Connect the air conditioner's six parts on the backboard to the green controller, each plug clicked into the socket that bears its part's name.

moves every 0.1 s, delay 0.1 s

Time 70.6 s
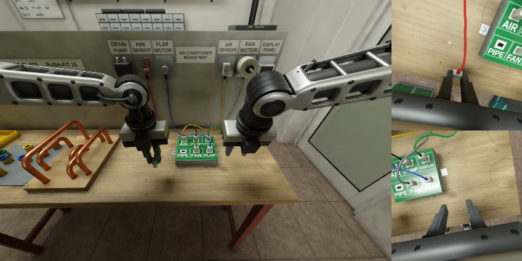C538 R531574317500597524600500502038e598501285 L468581315503600501600497508017e402511287 E498538

R530497494490500500503 L519499509519501502500
R518498496495500500500 L519499510519501501500
L519499510519501501500
R500500500 L518500511519501501500
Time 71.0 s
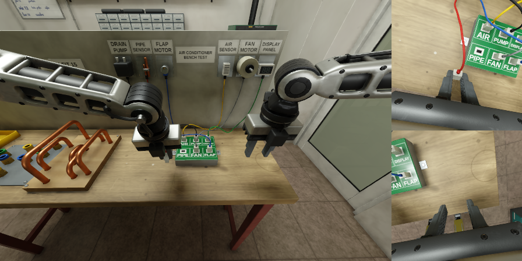C538 R544572315499600509600501503041e607505278 L477580320500596529600498506017e409506289 E498538

L517500511519501501500
L516501513519501501500
L514502515519501501500
L509503519519501502500
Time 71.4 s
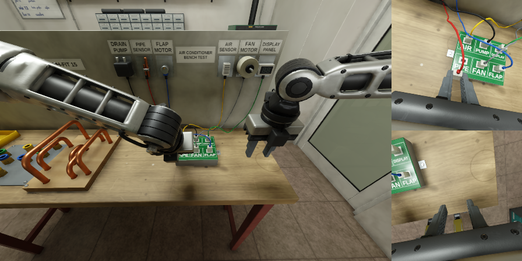C538 R544572315500600509600500503041e607504278 L484580324499585552600498504017e419504293 E498538

L505505521518501502500
L502509519513501501500
L500511516507501500500
L499507509503500500500
